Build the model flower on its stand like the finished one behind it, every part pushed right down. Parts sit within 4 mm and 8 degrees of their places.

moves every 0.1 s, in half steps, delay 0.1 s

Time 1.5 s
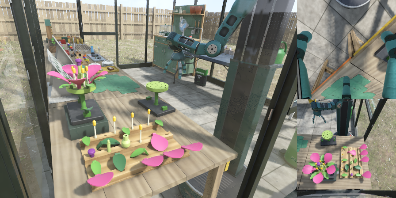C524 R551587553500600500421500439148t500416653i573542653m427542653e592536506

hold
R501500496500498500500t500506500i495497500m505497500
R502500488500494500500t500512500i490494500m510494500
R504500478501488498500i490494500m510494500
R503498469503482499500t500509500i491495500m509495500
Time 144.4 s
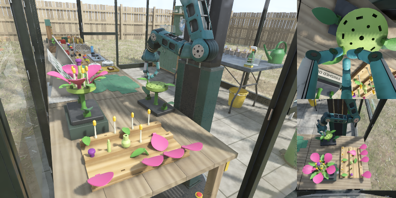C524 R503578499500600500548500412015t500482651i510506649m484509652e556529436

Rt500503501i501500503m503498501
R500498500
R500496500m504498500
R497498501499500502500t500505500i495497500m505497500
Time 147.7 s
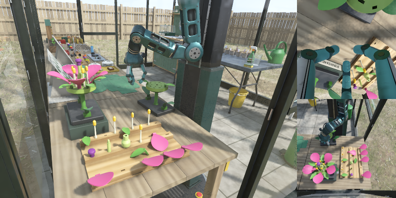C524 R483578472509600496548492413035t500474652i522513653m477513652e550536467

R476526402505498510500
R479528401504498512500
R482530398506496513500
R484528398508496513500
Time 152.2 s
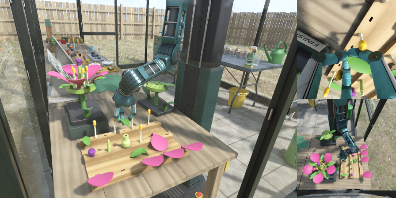C524 R474606424491599514544516412004t500495647i511507651m488507651e523537454

R485456535480526508500
R485474531480530508500i483491490
R488488521480530508500i483491490
R491498514482530508500i483491490m517491490
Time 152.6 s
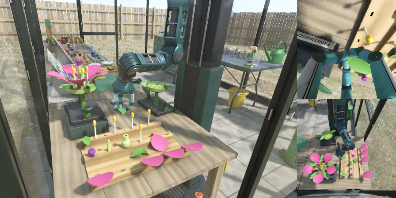C524 R471596430487599501525504403004t500495647i511507651m489507651e527538461

R493502512482532508500i483491490m517491490
R495504513485534507500i483491490m517491490
R497506514485534505500i483491490m517491490
R497506514485532505500i483491490m517491490
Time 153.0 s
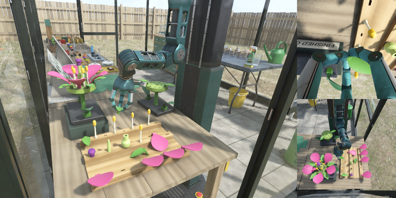C524 R469596433481598492501492400004t500495647i511507651m489507651e529538464

R498506512485532507500i483491490m517491490
R500506511485534505500i483491490m517491490
R502506511485534505500i483491490m517491490
R500504513488534504500i483491490m517491490
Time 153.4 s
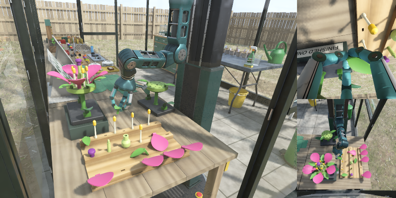C524 R469598435474596487478481404004t500495647i511507651m489507651e532538466

R500504513488534504500i483491490m517491490
R500502513488532504500i483491490m517491490
R502502513488528504500i483491489m517491489
R501500509493518502500i483491489m517491489
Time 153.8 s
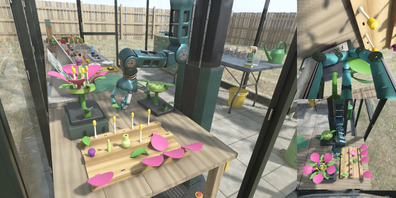C524 R469598438468593485457471415004t500495647i511507651m489507651e534538468

Ri483491489m517491489
Ri483491490m517492490
R499500497i483492490m517492490
Ri483492489m517492489 B499500500
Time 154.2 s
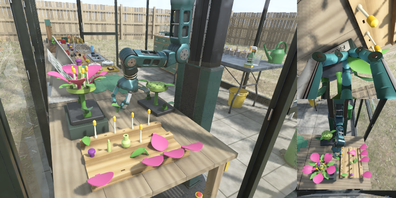C524 R469598439467593485452470418004t500495647i511507651m489507651e536538468

Ri483492489m517492489 B491500500
Ri483492489m517492489 B477500500
Ri483492490m517492490 B462500500
Ri483492490m517492490 B451500500
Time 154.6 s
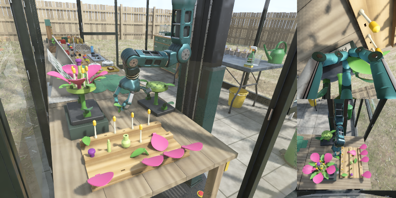C524 R471599440467593485452470417004t500495647i511507651m489507651e539538470

Ri483492490m517492490 B444500501
Ri483492490m517492490 B444500501
Rt500501499i483492490m517492490 B450500500
Ri483492490m517492490 B462500500
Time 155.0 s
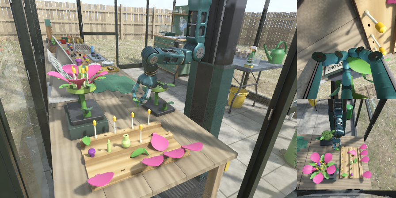C524 R493598455466593485452469418004t500495647i511507651m489507651e557538483

Ri483492490m517492490 B477500500
Ri483492490m517492490
Ri483492490m517492490
Ri483492490m517492490
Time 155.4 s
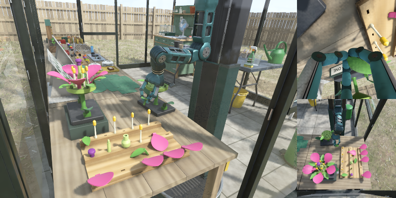C524 R500598460466593485452469418004t500495647i511507651m489507651e566538489

Ri483492490m517492490
Ri483492490m517492490
Ri483492490m517492490
Ri483492490m517492490
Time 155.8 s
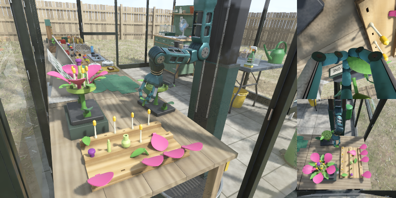C524 R499598459467593485452470417004t500495647i511507651m489507651e566538489

Ri483492490m517492490
Ri483492490m517492490
Ri483492490m517492490
Ri482492490m518492490
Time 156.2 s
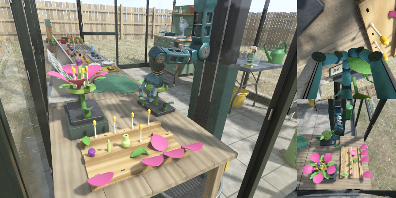C524 R499598459467593485452470417004t500495647i511507651m489507651e566538489

R502498505497510501500t500501500i482492490m518492490
R500498511493522502500i482492490m518492490
R500496513489532502500i482492489m518492489
R499496515488536504500t500502499i482492489m518492489
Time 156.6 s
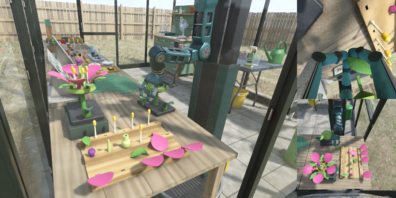C524 R499598461464592486444467424004t500495647i511507651m489507651e567538489

R499494515488536504500i482492489m518492489
R501494515489536502500i482492489m518492489
R502494513489536502500i482492489m518492489
R502492513489536502500i482492489m518492489
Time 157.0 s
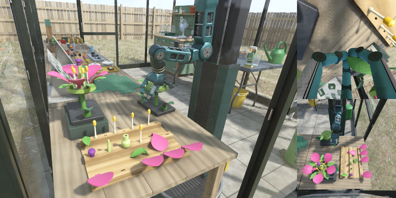C524 R499597464459590488427459445004t500495647i511507651m489507651e569538490

R501492515489536502500i482492489m518492489
R499490515490536503500i482492489m518492489
R500490513490536503500i482492489m518492489
R502488513489536502500i482492489m518492489
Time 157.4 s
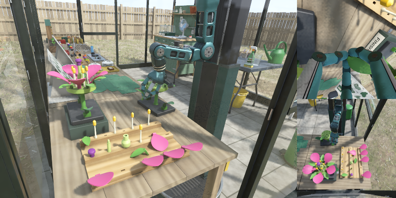C524 R499595466455589492418455466004t500495647i511507651m489507651e572537490

R502488513489536502500i482492489m518492489
R502488513489536500500i482492489m518492489
R499486515489536500500i482492489m518492489
R499486515489536500500i482492489m518492489
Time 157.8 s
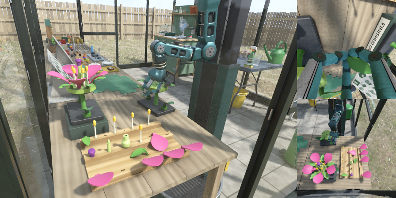C524 R499592470452588498412452496004t500495647i511507651m489507651e574537490

R502486513489538500500i482492489m518492489
R502486513489538500500i482492489m518492489
R501484515489536500500i482492489m518492489
R501482515489536500500i482492489m518492489
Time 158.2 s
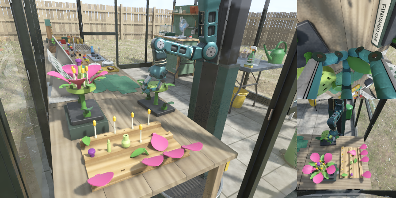C524 R499589473452588504415453524004t500495647i511507651m489507651e576537489

R501482515490536498500t500501499i482492489m518492489
R501482515490536498500i482492489m518492489
R501484515489536500500i482492489m518492489
R503484514489536500500i482492489m518493489
